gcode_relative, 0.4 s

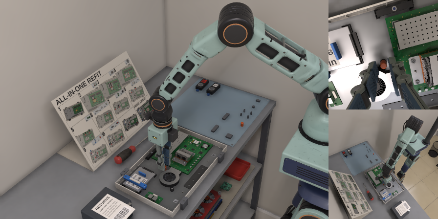R 490 213 46, 0 0 -100, 0 -100 0, 21. Base. Camera -136 1072 1077, 47 -65 -60, -83 -56 -3

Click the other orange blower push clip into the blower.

G91 G1 X-7.0 Y-22.8 Z29.4
